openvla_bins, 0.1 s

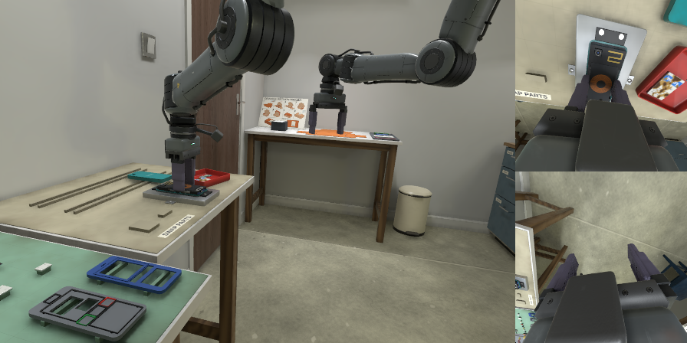R 234 -140 1042, -4 97 24, 97 -2 26, 94. L -194 31 809, -5 97 24, 27 -22 94, 43. Base. Camera 268, 4 -97 -24

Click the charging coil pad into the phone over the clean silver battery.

128 128 128 128 128 128 255 128 128 128 128 128 128 147 128 128 128
